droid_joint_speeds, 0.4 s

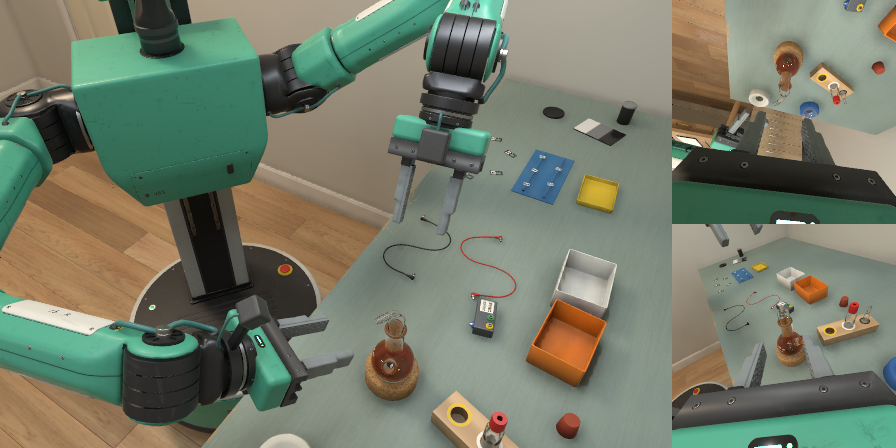R joints 92 18 -83 67 -36 60 -64, 681 97 174, -17 89 -42, 98 18 -1, 48. L joints -35 132 52 99 127 -63 -7, 613 247 270, 35 -35 -87, 71 71 0, 46. Torso joints 445. Camera 1034 -20 713, -69 25 -68, 35 94 -1

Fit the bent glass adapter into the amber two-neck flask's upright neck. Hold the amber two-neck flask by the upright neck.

done
